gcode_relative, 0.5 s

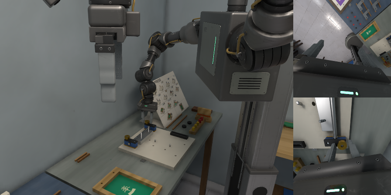R 340 -402 74, 0 0 -100, 95 -32 0, 39. L 427 477 587, 0 0 -100, 0 -100 0, 110. Base. Camera 381 856 703, -3 -93 -36, -100 2 2

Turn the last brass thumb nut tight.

T1 G91 G1 X-0.2 Y0.9 Z-0.1 A0.0 B0.0 C0.0 S0.1
